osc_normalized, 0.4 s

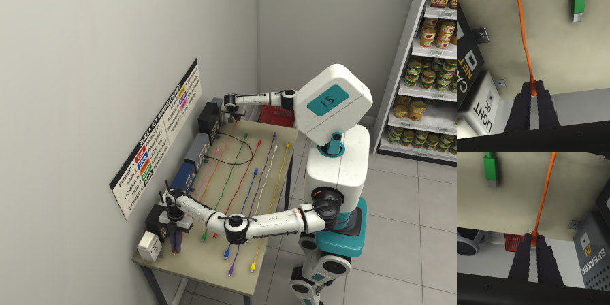R 609 -498 54, 4 -50 -86, 100 2 3, 11. L 614 375 55, 0 36 -93, -100 -2 -1, 11. Base. Camera 82 1013 1431, 26 -64 -72, -95 -31 -6

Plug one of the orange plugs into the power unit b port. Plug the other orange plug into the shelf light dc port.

[-0.536, 0.039, 0.221, 0.000, 0.000, 0.000, 1.00, 0.002, -0.023, 0.222, -0.006, 0.003, -0.039, 1.00, 0.000, 0.000, 0.000]
